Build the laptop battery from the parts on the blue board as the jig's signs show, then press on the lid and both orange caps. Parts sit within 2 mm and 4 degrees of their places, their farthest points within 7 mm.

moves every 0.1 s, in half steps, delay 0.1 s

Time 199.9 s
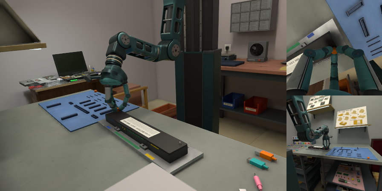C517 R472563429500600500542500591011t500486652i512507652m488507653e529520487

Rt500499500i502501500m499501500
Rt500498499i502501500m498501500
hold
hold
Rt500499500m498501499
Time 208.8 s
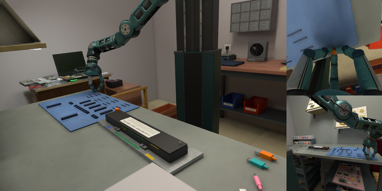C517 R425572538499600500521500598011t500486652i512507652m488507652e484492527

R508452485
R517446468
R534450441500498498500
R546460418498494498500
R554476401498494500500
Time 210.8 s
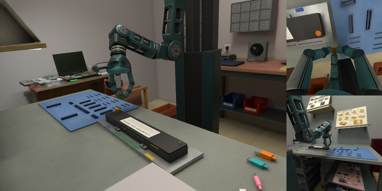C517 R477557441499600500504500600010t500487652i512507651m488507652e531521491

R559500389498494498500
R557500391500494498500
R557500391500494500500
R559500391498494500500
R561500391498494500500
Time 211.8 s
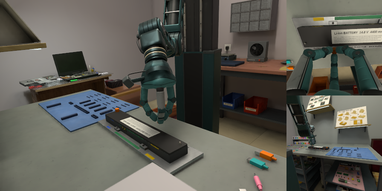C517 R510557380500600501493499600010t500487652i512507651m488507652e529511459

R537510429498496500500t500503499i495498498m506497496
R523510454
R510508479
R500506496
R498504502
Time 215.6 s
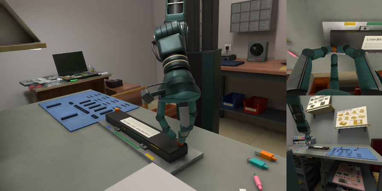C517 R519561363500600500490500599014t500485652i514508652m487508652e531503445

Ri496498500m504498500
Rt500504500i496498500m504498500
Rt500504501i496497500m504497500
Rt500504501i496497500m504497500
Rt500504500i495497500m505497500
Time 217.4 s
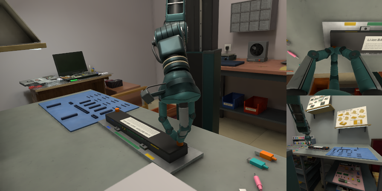C517 R519561363500600498490502599000t500492653i507504652m494504652e531503445

hold
Ri495497498
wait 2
R502526504
R502518502
R500510502t500503498
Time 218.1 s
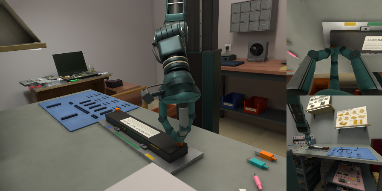C517 R519561363499600498490502599000t500492653i507504652m494504652e531503445

R500504500
R500496500
R500490500i496498497m504497497
R500490500
hold
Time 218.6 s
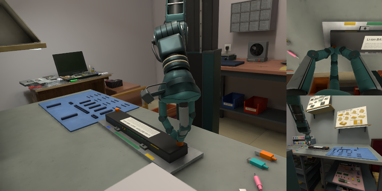C517 R519560363500600500490500599000t500492652i507504653m493504653e531503445

hold
R500500500
R500498500i496498498m504498498
R500484500t500492501i505503501m495503501
R500468502t500476502i523513502m477513502
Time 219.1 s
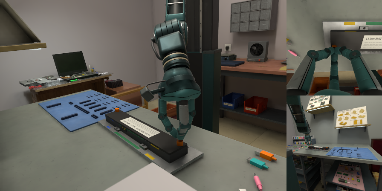C517 R519558363500600500490500599001t500491652i508504652m493504652e531503445

R502440504t500462501i530517501m470517501
R501416510t500470499i530517499m470517499
R502404518t500481498
R503404528
R506410537
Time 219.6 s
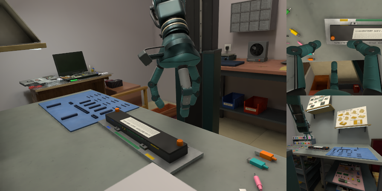C517 R520536367500600499490501599078t500452653i541524652m459524652e531503445

R508420545t500499500i501500500
R509434553t500501500
R510446559
R510462565
R510474565
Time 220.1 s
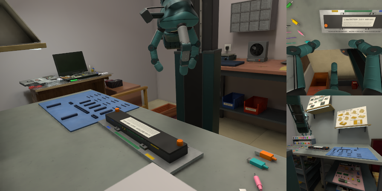C517 R522520380500600499490501599080t500452652i542524652m458524652e531504447

R507488551
R505496535
R502500516
hold
R500502500
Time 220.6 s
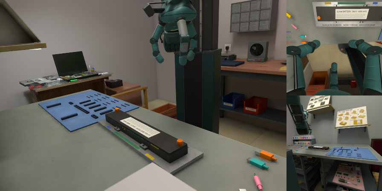C517 R524517390500600499490500599080t500452652i542524652m458524652e532508452

hold
hold
hold
hold
hold
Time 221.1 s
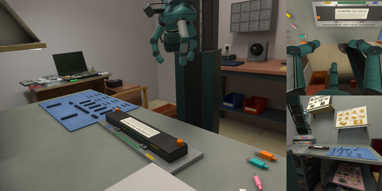C517 R524517390500600500490500599080t500452652i542524652m458524652e532508452

hold
hold
hold
hold
hold
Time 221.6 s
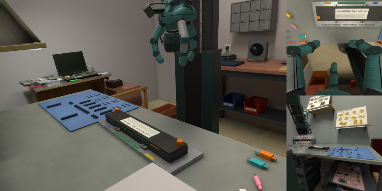C517 R524517390500600500490500599080t500452652i542524652m458524652e532508452

done
